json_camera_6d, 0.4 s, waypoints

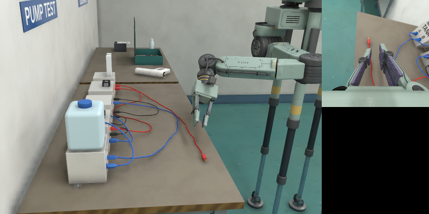R 133 47 1043, -19 83 -52, -95 -29 -11, 20. Base. Camera 512, 2 -93 -36
{"arm": {"position": [0.133, 0.047, 1.043], "rotation": [0.241, -0.478, -0.845, -0.952, -0.286, -0.110], "gripper": 0.020}, "base": [0.000, 0.000, 0.000]}

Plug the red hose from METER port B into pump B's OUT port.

{"arm": {"position": [0.152, 0.091, 0.999], "rotation": [0.333, -0.494, -0.803, -0.937, -0.268, -0.224], "gripper": 0.020}, "base": [0.000, 0.000, 0.000]}
